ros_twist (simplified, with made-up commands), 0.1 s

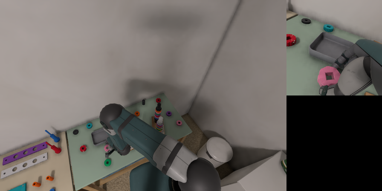R 376 372 46, -12 42 -90, 96 27 0, 25, tips 15 18 124, 15 73 125, 6 44 69. Base. Camera 16 164 1047, 62 -8 -78, -12 -99 0

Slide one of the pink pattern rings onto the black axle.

twist: {linear: {x: 0.015, y: -0.037, z: 0.248}, angular: {x: -0.01, y: 0.00, z: -0.10}}
gripper: {position: 0.011}
thumb: {thumb_x: 0.000, thumb_y: 0.000, thumb_z: 0.000}
index: {index_x: 0.000, index_y: 0.000, index_z: 0.000}
middle: {middle_x: 0.000, middle_y: 0.000, middle_z: 0.000}
cmd_vel: {linear: {x: 0.000, y: 0.000}, angular: {z: 0.00}}
